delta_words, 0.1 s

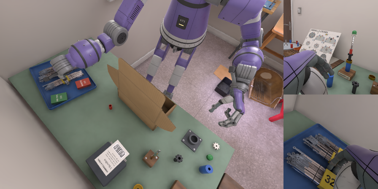R -367 668 486, 0 100 0, -64 0 77, 52, tips 15 13 124, 24 81 125, 6 80 125, -10 40 66. L 375 513 229, -63 71 -33, -22 24 94, 54, tips 15 -12 124, 24 -81 125, 7 -81 126, -10 -40 66. Base. Camera 686, 9 85 52, 99 -11 0

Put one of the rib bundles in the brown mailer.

R down 1 tipaway 0 close 13t500509500i500491500m500492500r500500500 L right 0 close 1t500500500m500499500r500500500 B500500500
